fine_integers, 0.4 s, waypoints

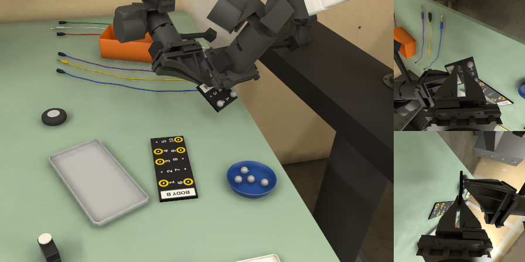R 445 -70 97, -16 84 -51, -26 47 85, 5. L 406 -55 99, 26 -47 -85, -20 83 -52, 13. Camera 777 644 563, -32 -73 -60, -93 38 3
44530,-7019,9681,4813,-26816,-15452,531,40578,-5458,9889,-3887,28152,-7632,1278

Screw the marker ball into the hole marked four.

44527,-7018,9682,4802,-26839,-15425,0,40607,-5344,9840,6815,26116,-5641,1146
